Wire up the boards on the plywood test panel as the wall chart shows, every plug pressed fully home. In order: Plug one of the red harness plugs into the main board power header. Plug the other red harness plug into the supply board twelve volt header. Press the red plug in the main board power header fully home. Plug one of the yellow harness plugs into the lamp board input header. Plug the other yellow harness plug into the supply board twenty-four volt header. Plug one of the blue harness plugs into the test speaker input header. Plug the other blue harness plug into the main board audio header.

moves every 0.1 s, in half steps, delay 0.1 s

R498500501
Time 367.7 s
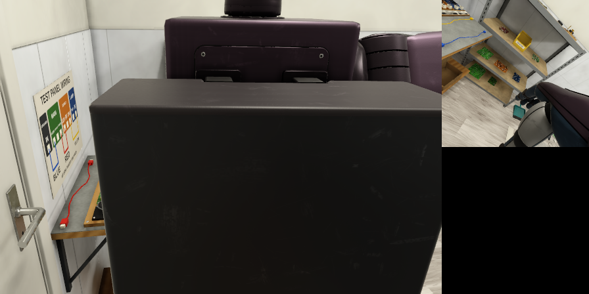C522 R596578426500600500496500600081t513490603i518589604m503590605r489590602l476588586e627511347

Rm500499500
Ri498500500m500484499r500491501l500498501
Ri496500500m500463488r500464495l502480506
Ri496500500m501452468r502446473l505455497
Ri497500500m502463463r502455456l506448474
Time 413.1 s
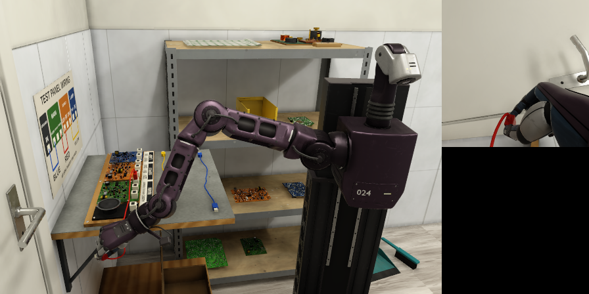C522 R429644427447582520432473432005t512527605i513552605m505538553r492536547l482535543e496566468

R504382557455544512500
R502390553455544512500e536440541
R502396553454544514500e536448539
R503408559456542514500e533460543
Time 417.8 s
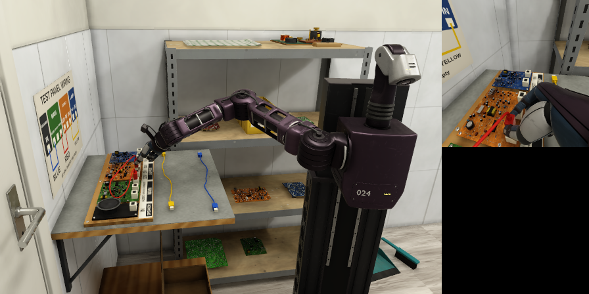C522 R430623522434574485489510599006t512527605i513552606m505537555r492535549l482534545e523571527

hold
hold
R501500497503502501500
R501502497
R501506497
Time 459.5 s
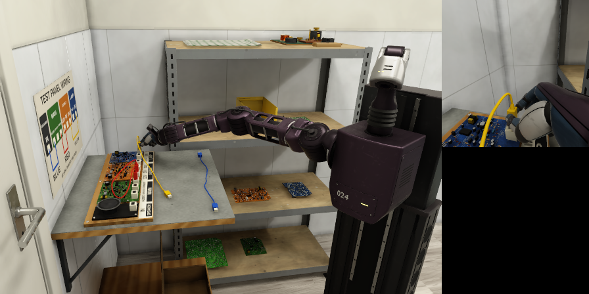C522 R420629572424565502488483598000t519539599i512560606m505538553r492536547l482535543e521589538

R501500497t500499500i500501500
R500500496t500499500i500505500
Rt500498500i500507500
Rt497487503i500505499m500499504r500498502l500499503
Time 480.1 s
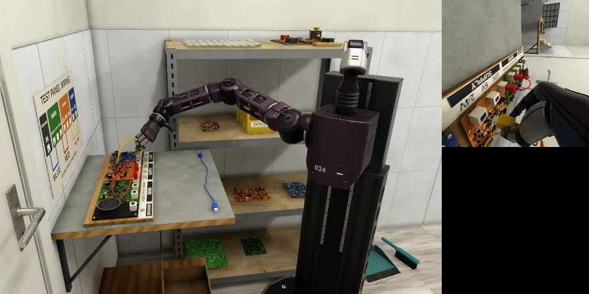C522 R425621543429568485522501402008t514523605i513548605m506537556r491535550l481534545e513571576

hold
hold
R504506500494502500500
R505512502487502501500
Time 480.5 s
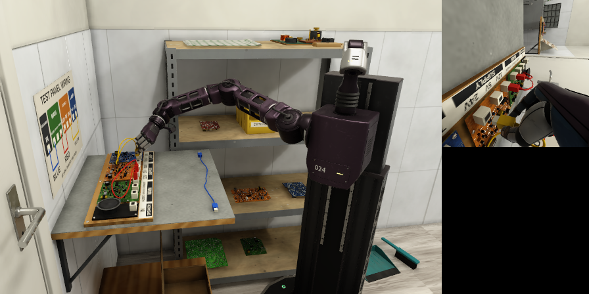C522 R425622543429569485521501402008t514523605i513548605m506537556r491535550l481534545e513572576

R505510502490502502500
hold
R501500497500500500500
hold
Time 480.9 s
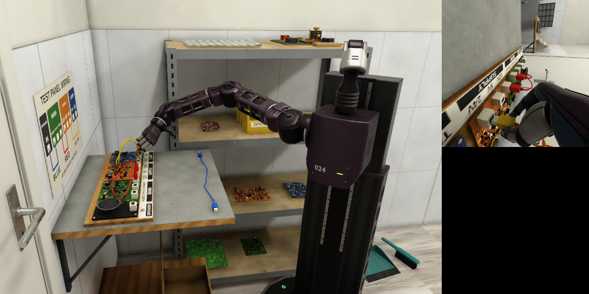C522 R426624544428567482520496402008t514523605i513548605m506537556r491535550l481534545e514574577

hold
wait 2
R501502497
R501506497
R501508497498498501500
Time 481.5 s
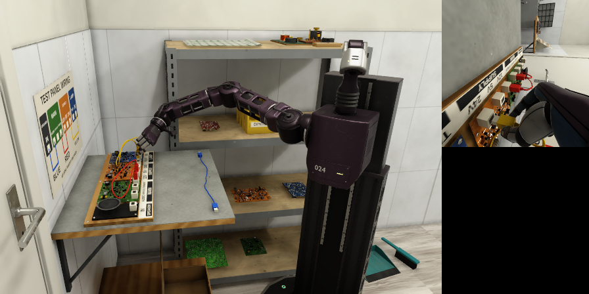C522 R426624544428567482521496402008t514523605i513548605m506537556r491535550l481534545e513574577

R501506497
R502506499500500500500
R501506497
R501504497t502507499i501493498l501500500
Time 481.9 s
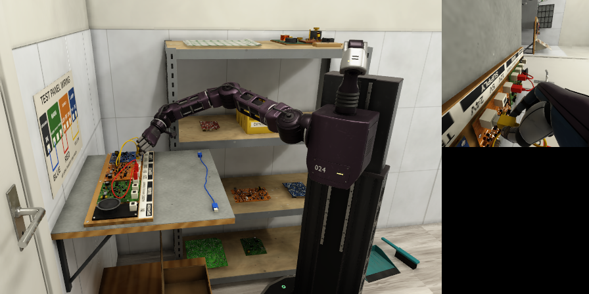C522 R426625544428567481521495402008t514523605i513549605m506537556r491535550l481534545e513575577

Rt502508498i501491497
Rt503510498i502490497m500500499r500501499l501500499
Rt503511497i502489496m500500498r500501498
Rt503512497i502488496l500501498
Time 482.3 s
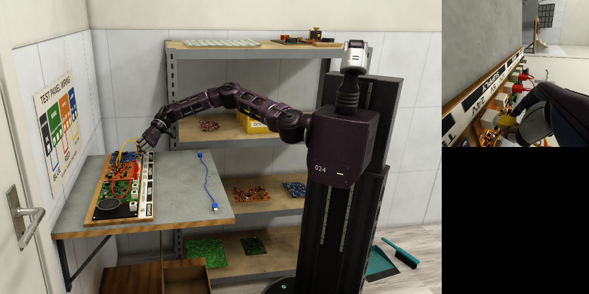C522 R426626544428567481521495402007t514523605i513548605m506537556r491535550l482534545e513575577

Rt503524492i504477489m500500499l500500499
Rt505538481i508465477
R501504497497500499500t507545472i511460467
R499506498495500498500i511460467m500500499
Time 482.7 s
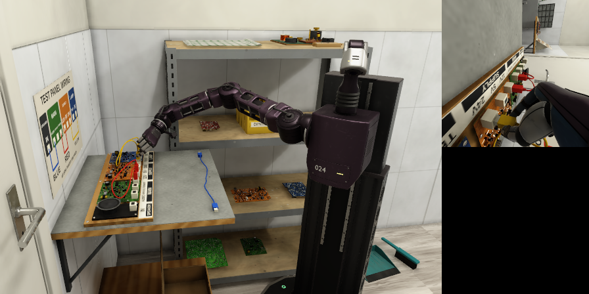C522 R426626544428567481521495402006t514524605i513548605m506537554r491536548l482534544e513575577

Ri511459466r500501499l500501499
R498506496497500499500
Rt507540474i512456464
hold
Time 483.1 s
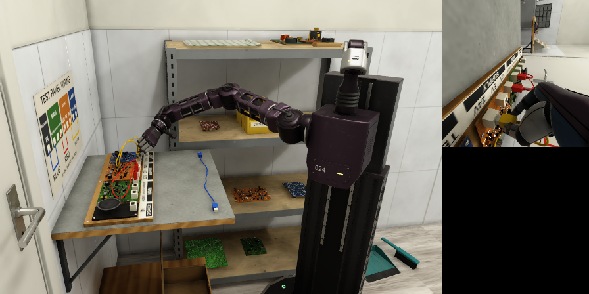C522 R426626545428567480521492402004t514528604i513551605m506538553r491536547l482535543e513576577

hold
R500502494t508538476
hold
R498506496497500499500
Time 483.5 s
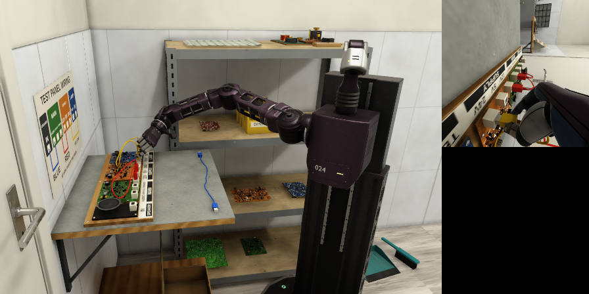C522 R426626545428567479521492402003t513529603i513551605m506537553r491536547l481535543e513576577

R499510498492500497500
R499512498488498498500
R497514499488498498500
R497514497490500497500
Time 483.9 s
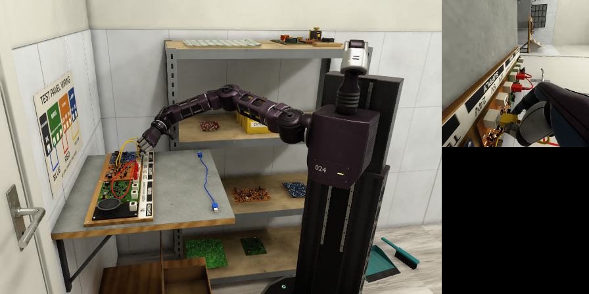C522 R426627545429566476521487403003t513529603i513551605m506537553r491536547l481535543e512578577

R497516497490500496500
R497518499490500496500t509537477i513453463
R496520500490500496500
R495520498490500497500t511534479i514451462
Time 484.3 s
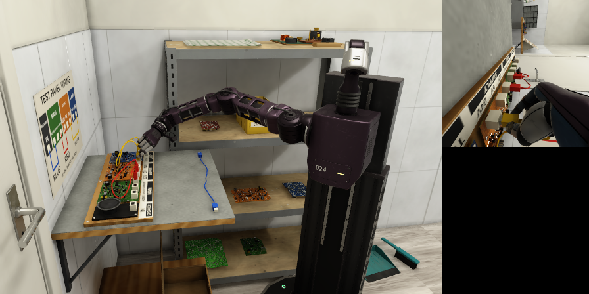C522 R426627546430565471521479404002t511531602i513554606m506537553r491536547l481535543e511581576

R495520498492500497500
R496516495495500498500
R498512496
hold
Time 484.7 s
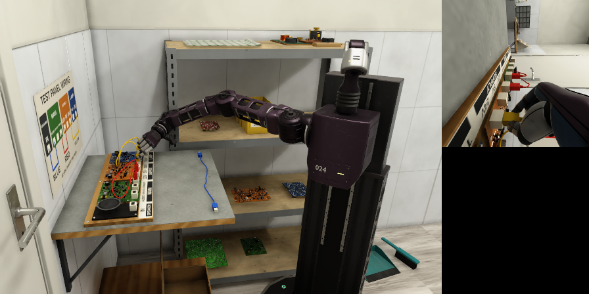C522 R425629546430564467520473406000t510534602i512556606m506537553r491536547l481535543e510583575

hold
R500508496
R501504497500500500500t510525487i510457475
R501502497t504509497i503483496
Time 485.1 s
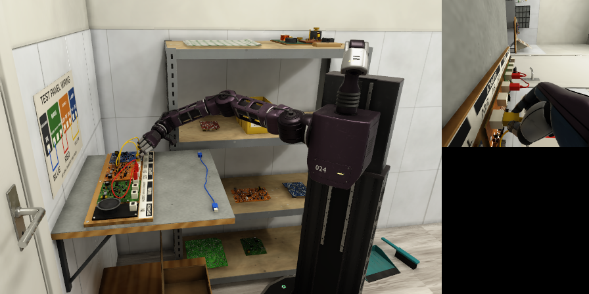C522 R425629546430563467520473406000t510534602i512556606m506537553r491536547l481535543e510583576

R501502497t500499500i500501500
Rt500498500i500504500
Rt500496499i499506499
Rt502488501i500507499m500499504r500498502l500499503
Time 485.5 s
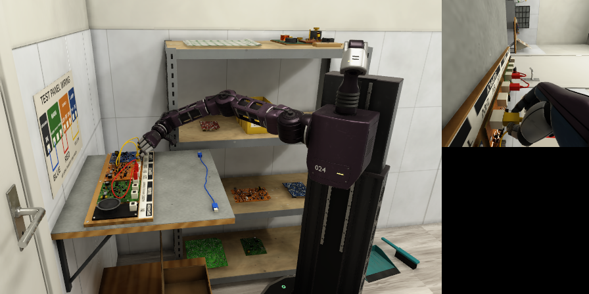C522 R425629546430563466520472406005t510531602i512559606m506537553r491536547l481535543e510583576

Rt502487502i500505499m500500505r500499503
R503496497t502490502i501500500m500500505r500498505l501498505
Ri500497500m500500505r500499503l500499502
Ri500497500m500500504r500500502l501498503
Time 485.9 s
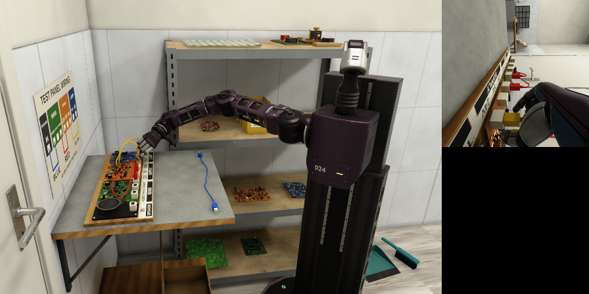C522 R425629546430563466520472406019t512519604i513563605m506537558r491535551l482533547e511583576

R510494498t500498501i500501500r500500502
R529484497t500498500i500501500
R550466495m500500501l500500501
R567446494r500500502
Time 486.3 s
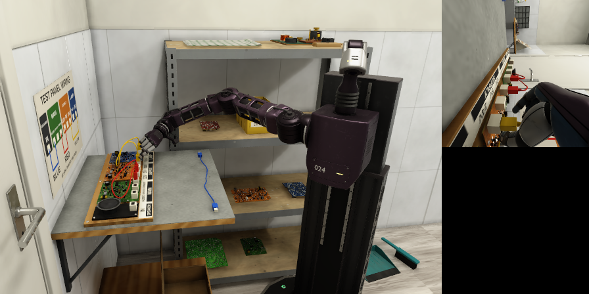C522 R429627546430563467520472406021t512517605i513562606m506537561r492534553l482532549e513581578

R571428495
R569418493l500501501
R556422494e558454520
R542436496
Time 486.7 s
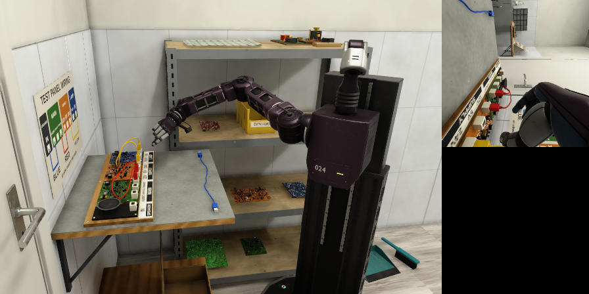C522 R442613545430563467520473406021t512516604i513562606m506537562r492534555l482532550e527570586

R526460496
R511482495
hold
hold
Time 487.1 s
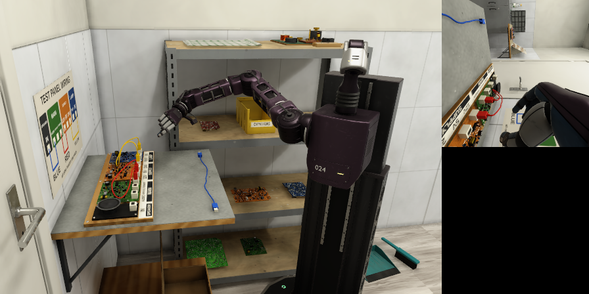C522 R447606545430563467520473406021t512516604i513562606m506537562r492534555l482533550e534564587

hold
hold
B503503497
B508507491
R502498495 B515512484
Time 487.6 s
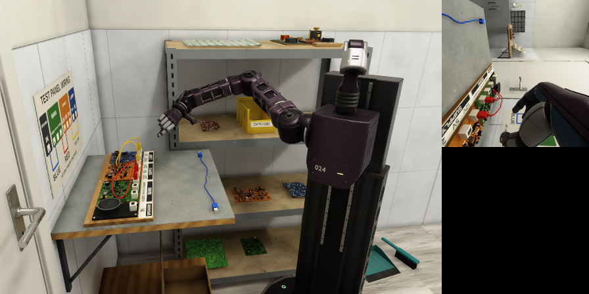C522 R447606545430563467520472406021t512516604i513562606m506537562r492534555l482533550e534564587

B522517478
B527522472
B533526467
B538530461
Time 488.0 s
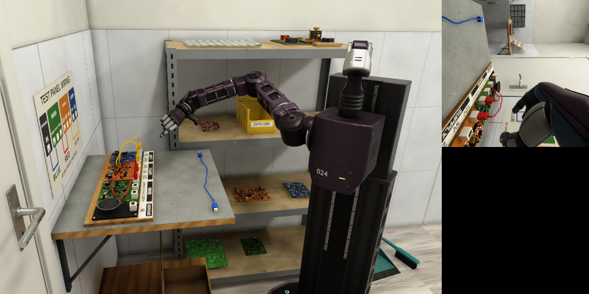C522 R450606544428563471514472405021t512516604i513562606m506537562r492534555l482533550e540564581

B543533456
B547537451
B550539449
B553541446
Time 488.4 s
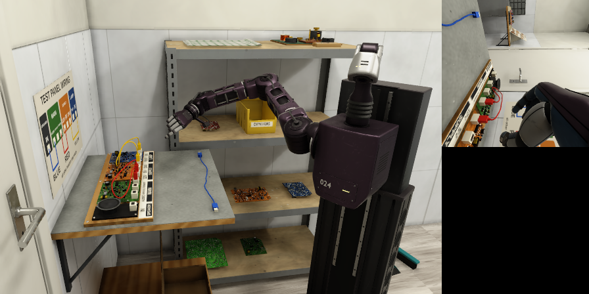C522 R456606541425563480502472404021t512516604i513562606m506537562r492534555l482533550e549564566

B556542443
B559544441
B559544441
B559545441
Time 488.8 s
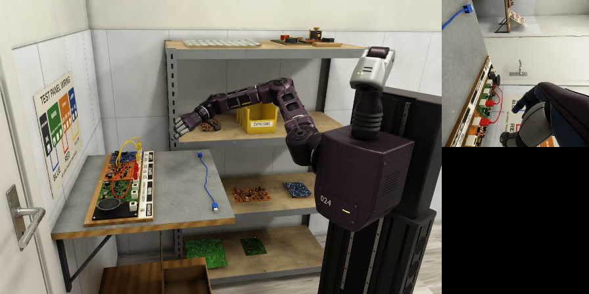C522 R463606536423563493486472405021t512516604i513562606m506537562r492534555l482533550e559564545

B559545440
B557543442
B554541445
B553540447
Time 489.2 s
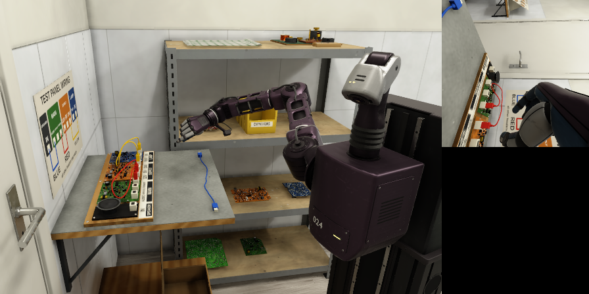C522 R469605529423563506470473409021t512516604i513562606m506537562r492534555l482533550e566564522

B548537451
B545535454
B540532458
B535527464
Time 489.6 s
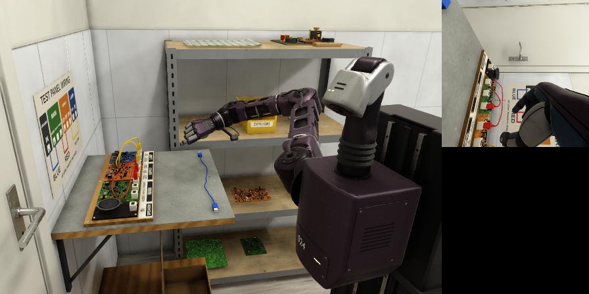C522 R474606523425563517457472414021t512516604i513562606m506537562r492534555l482533550e568565502

B530523470
B524519476
B517514482
B510509488
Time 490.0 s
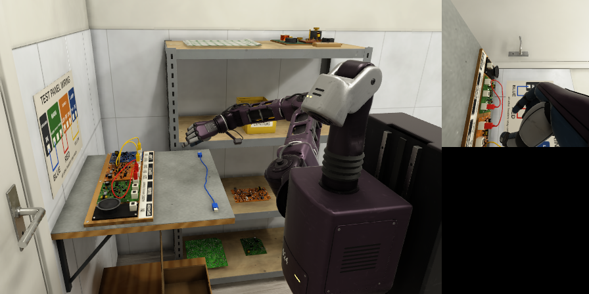C522 R476606519427563524449473418021t512516604i513562606m506537562r492534555l482533550e568565489

B504504495
hold
hold
hold
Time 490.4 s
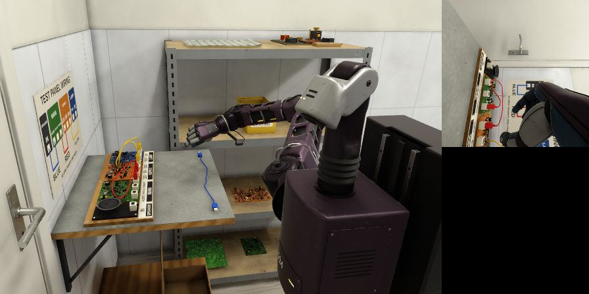C522 R477606518427563526448472419021t512516604i513562606m506537562r492534555l482533550e568565486

hold
R504504488493502494500
R510512481487504488500
R513518473478508483500
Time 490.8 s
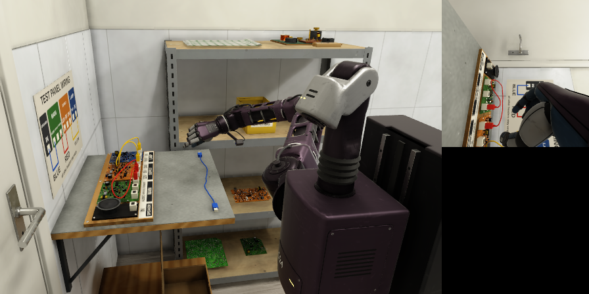C522 R477606517428565525447472420021t512516604i513562606m506537562r492534555l482533550e569564486

R516522470471510477500
R519522466463512472500
R519524466459512469500
R518524465456514466500
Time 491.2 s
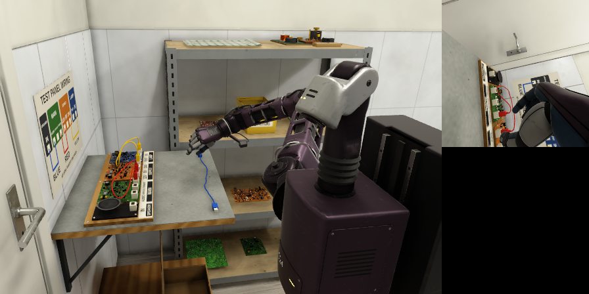C522 R481611512440579515437466430021t512516604i513562606m506537562r492534555l482533550e568558484

R517524467455514464500
R517522467456514466500
R516524470456514466500
R518526469455514464500
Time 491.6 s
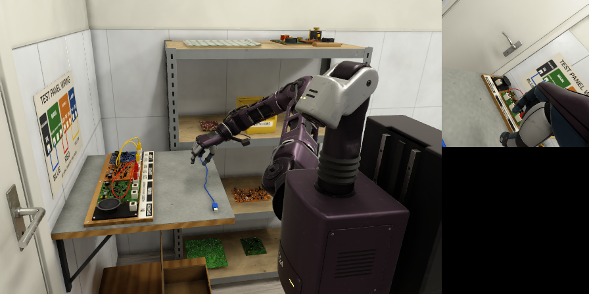C522 R486616505461592493422464448021t512516604i513562606m506537562r492534555l482533550e562552483

R516526470456514466500
R518526469456514466500
R518526469455514464500
R519530468455514464500
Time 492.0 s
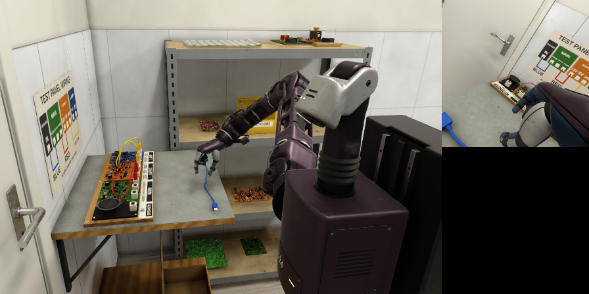C522 R490621498482593467410471468021t512516604i513562606m506537562r492534555l482533550e555549484

R521532466456514466500
R521532466462514470500
R519528468469510476500
R515524474478506483500
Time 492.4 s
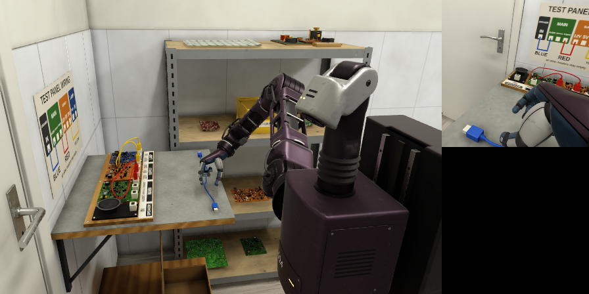C522 R495628491498580441402486484021t512516604i513562606m506537562r492534555l482533550e548551486

R512520478485504489500
R507512484
R503504492
hold
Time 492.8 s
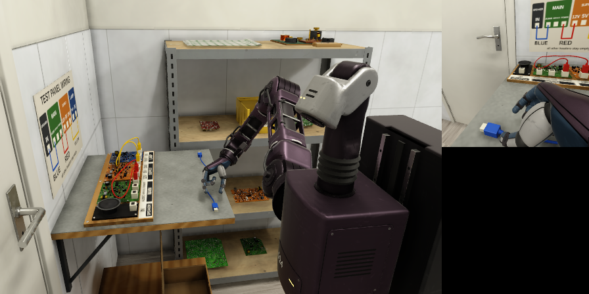C522 R498631486502573431401493489021t512516604i513562606m506537562r492534555l482533550e546553487

hold
hold
R499504492
R500508485
R500514474
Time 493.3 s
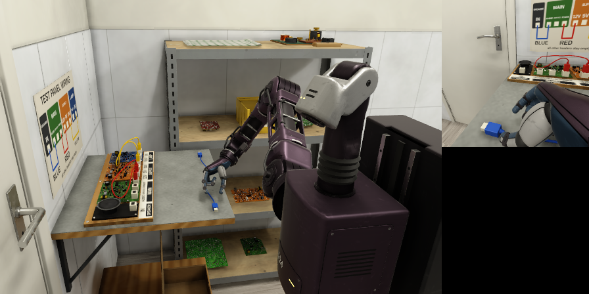C522 R498632486502573432401493489021t512516604i513562606m506537562r492534555l482533550e546553487

R500518470
R499524472
R499528477
R499524483499500498500
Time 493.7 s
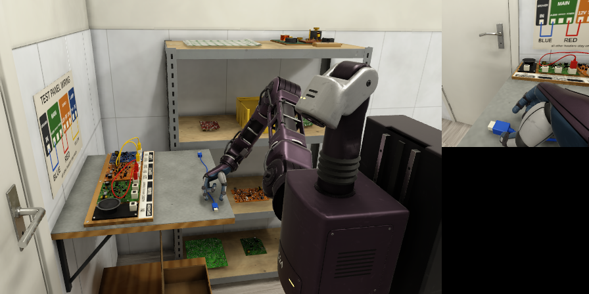C522 R498636481502573432401493489021t512516604i513562606m506537562r492534555l482533550e547554487

R500518489
R500510494
R498504496
hold
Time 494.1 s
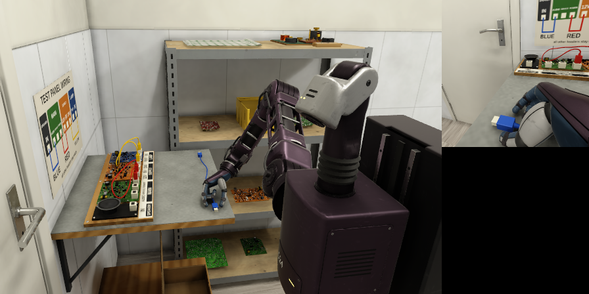C522 R498639479503573431401493489021t513516604i513562606m506537562r492534555l482533550e546556488

Rt499504501i500494500
R498504496
Ri500494500
Rt499506500i500494500
Rt498507500i500494500
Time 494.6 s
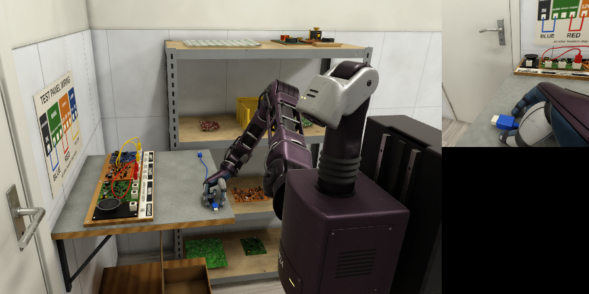C522 R499639479503573431401494489017t514518605i513557606m506537562r492534555l482533550e546556488

Ri501494500
Rt498508499i501494500
Rt498509499i501494500
Rt498509499i501494500
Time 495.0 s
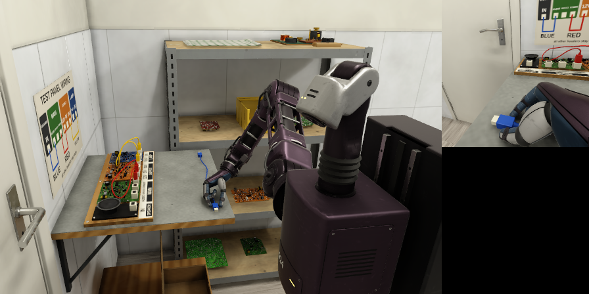C522 R499639479503573431401494489011t515520606i513550606m506537562r492534555l482533550e546556488

Rt497505499i500497499
Rt498510497i501493497m500500499l501500499
Rt499514495i502489495m500500497r500500497l501500498
Rt499517495i502488495
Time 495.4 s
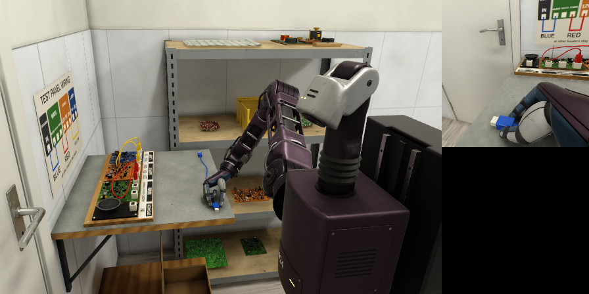C522 R499639479503573431401494489009t515521606i513548606m506537562r492534555l482533550e546556488

Rm500500497l501500498
Rt498515496m500500497r500500498l501500498
Rr500500498
Rm500500497r500500498l500500498
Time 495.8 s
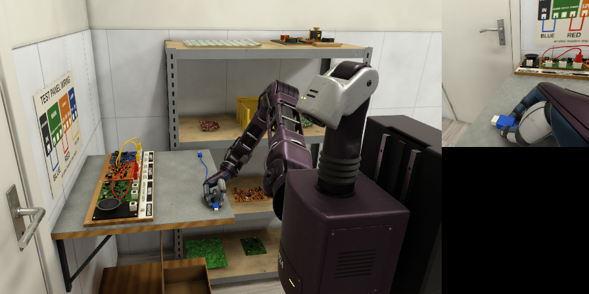C522 R499640479503573431401494489007t515522605i513547605m506537557r492534552l483533547e546556488

hold
Rm500500498r500500498l500500498
Rm500500498r500500498
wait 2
R497482497m500501498r500501498l500501499
R494460496503500503500
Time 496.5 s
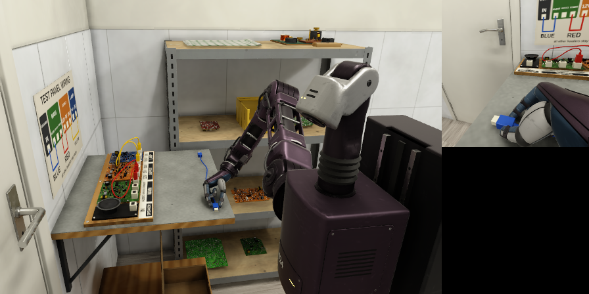C522 R498639479503573431401494489007t515523605i513547605m506537554r492534549l482533544e546556488

R491440495509490511500t500513497i502490497
R486430493515480522500t501509498i501493498r500501499l500501499
R472432490524470531500t501508498i501494498m500499502r500501501l500501500e528478484
R458440487529466538500t501507499l500500501e524490490
